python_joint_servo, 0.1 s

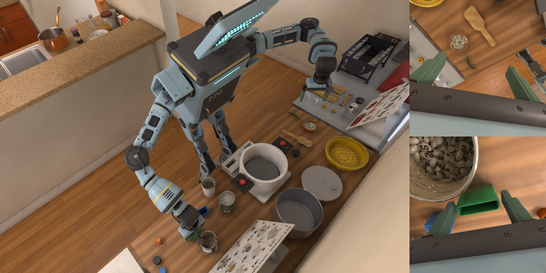R joints 72 68 -79 77 82 -66 11, 447 -532 60, 0 0 -100, -2 -100 0, 78. L joints 121 62 -100 112 97 -90 4, 439 322 310, 0 -1 -100, -71 -71 0, 105. Torso joints 474. Base. Camera 782 -665 1209, -49 37 -79, 67 74 -7
right.servo_j([1.265, 1.191, -1.373, 1.352, 1.430, -1.160, 0.192])
right.gripper.move(0.078)
left.servo_j([2.120, 1.091, -1.743, 1.947, 1.697, -1.567, 0.062])
left.gripper.move(0.105)
torso.move(0.474)
base.move(0.000, 0.000, 0.000)

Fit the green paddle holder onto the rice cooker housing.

right.gripper.move(0.038)
